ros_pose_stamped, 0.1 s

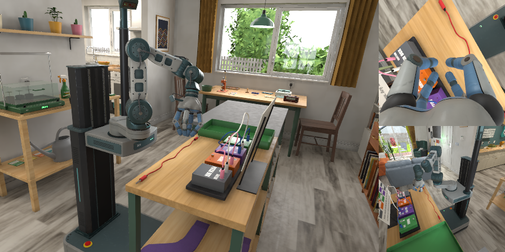R 447 -28 158, 9 -36 -93, -20 91 -38, 32, tips 0 -25 157, 25 0 157, 0 25 157, -26 0 157. Base. Camera 899 -949 517, -41 86 -31, 89 45 6
pose: {position: {x: 0.4467, y: -0.0277, z: 0.1575}, orientation: {x: -0.105, y: 0.976, z: -0.190, w: 0.027}}
gripper: {position: 0.0318}
thumb: {thumb_x: 0.0000, thumb_y: -0.0254, thumb_z: 0.1572}
index: {index_x: 0.0255, index_y: 0.0000, index_z: 0.1574}
middle: {middle_x: 0.0000, middle_y: 0.0254, middle_z: 0.1573}
ring: {ring_x: -0.0255, ring_y: 0.0000, ring_z: 0.1573}
base: {forward: 0.0000, left: 0.0000, turn_left: 0.000}

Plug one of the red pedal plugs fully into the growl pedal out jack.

pose: {position: {x: 0.4327, y: -0.0643, z: 0.1508}, orientation: {x: -0.166, y: 0.959, z: -0.231, w: -0.012}}
gripper: {position: 0.0320}
index: {index_x: 0.0260, index_y: 0.0000, index_z: 0.1579}
middle: {middle_x: 0.0000, middle_y: 0.0257, middle_z: 0.1569}
ring: {ring_x: -0.0254, ring_y: 0.0000, ring_z: 0.1574}
